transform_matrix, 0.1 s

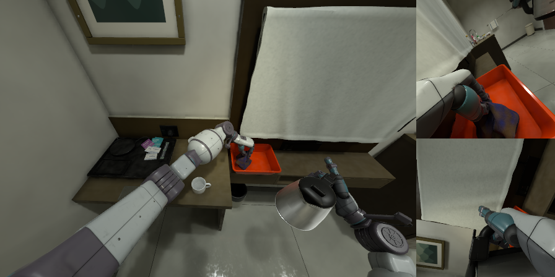R 508 -372 1013, 34 89 32, 94 -28 -21, 0, tips 83 118 99, 31 46 76, 7 56 74. L 798 -225 788, 0 -20 -98, -8 98 -20, 0, tips 20 -55 151, 33 -68 156, 5 -66 156. Base. Head 2 42. Camera 190 2 1470, 74 3 -67, 4 -100 0
right matrix: 0.096 0.936 0.338 0.508 -0.370 -0.281 0.886 -0.372 0.924 -0.210 0.319 1.013; gripper: 0.000; thumb: 0.083 0.118 0.099; index: 0.031 0.046 0.076; middle: 0.007 0.056 0.074
left matrix: -0.997 -0.076 0.000 0.798 -0.074 0.976 -0.203 -0.225 0.015 -0.203 -0.979 0.788; gripper: 0.000; thumb: 0.020 -0.055 0.151; index: 0.033 -0.068 0.156; middle: 0.005 -0.066 0.156
base: 0.000 0.000 0.000
head: 0.036 0.732

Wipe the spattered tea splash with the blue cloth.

right matrix: 0.119 0.931 0.345 0.508 -0.373 -0.280 0.884 -0.372 0.920 -0.234 0.314 1.015; index: 0.032 0.049 0.073; middle: 0.007 0.058 0.070
left matrix: -0.997 -0.077 0.008 0.801 -0.077 0.976 -0.202 -0.224 0.008 -0.202 -0.979 0.754; thumb: 0.024 -0.076 0.142; index: 0.029 -0.043 0.146; middle: 0.007 -0.053 0.150
